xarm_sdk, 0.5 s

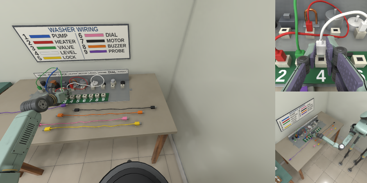R 795 425 84, 89 0 -46, 0 -100 0, 17. Base. Head -5 42. Camera 239 -7 554, 74 -6 -67, -9 -100 0
arm.set_servo_cartesian([794.8, 425.2, 84.1, -179.8, -62.8, -0.3])
arm.set_gripper_position(120)
base.move(0.0, 0.0, 0.0)
head.move(-5.0, 41.9)

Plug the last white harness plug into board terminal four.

arm.set_servo_cartesian([795.3, 423.9, 66.3, -179.9, -63.3, -0.7])
arm.set_gripper_position(0)
base.move(-0.1, 0.1, 0.0)
head.move(-5.1, 41.9)
